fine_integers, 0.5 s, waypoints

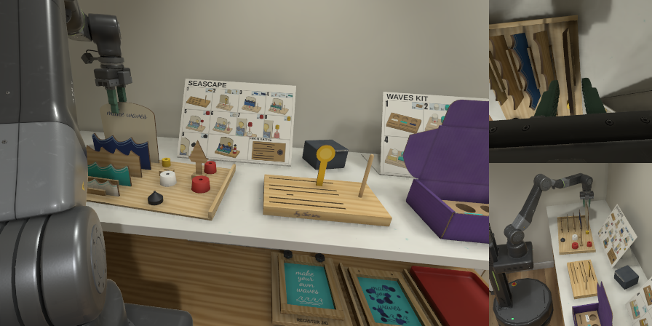R 660 253 185, 0 0 -100, 100 -8 0, 32. Base. Camera -99 -218 377, 91 7 -41, 10 -99 5
65992,25298,18522,23038,21307,-50,3173,0,0,0

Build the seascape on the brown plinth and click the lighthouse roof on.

65961,25395,15947,23033,21305,-14,3173,-1,-3,-1
